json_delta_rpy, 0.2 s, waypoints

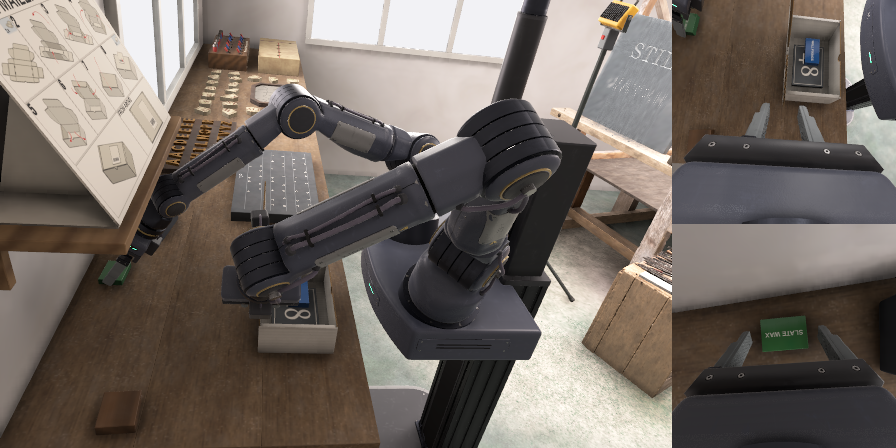R 734 -46 880, 54 -4 -84, -6 -100 0, 96. L 419 254 1045, -1 -60 -80, -100 1 0, 40. Base. Camera 428 881 1584, -16 -84 -52, -99 11 12

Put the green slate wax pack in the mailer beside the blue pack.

{"right": {"position": {"x": 4.7, "y": -0.2, "z": -11.6}, "rotation": {"roll": 0.0, "pitch": -0.2, "yaw": -0.1}}, "left": {"position": {"x": 0.3, "y": -0.1, "z": 0.0}}, "base": {"forward": 0.1, "left": 0.0, "turn_left": 0.0}}
